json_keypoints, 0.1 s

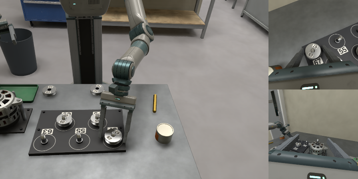R 516 -405 257, 97 21 -7, 20 -97 -12, 128. L 888 -4 41, 48 -24 -85, -44 -90 0, 85. Camera 1419 -129 718, -73 26 -63, 28 96 8
{"right": {"points": [398.5, -430.1, 265.2, 500.6, -332.8, 265.2, 530.4, -476.8, 247.9]}, "left": {"points": [830.4, 24.7, 142.1, 864.6, -50.7, 40.7, 910.9, 43.3, 40.5]}}

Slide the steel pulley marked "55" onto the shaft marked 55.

{"right": {"points": [398.4, -429.5, 265.4, 500.4, -332.2, 265.4, 530.4, -476.1, 248.4]}, "left": {"points": [830.3, 25.4, 143.8, 864.5, -49.8, 42.3, 910.6, 44.3, 42.2]}}
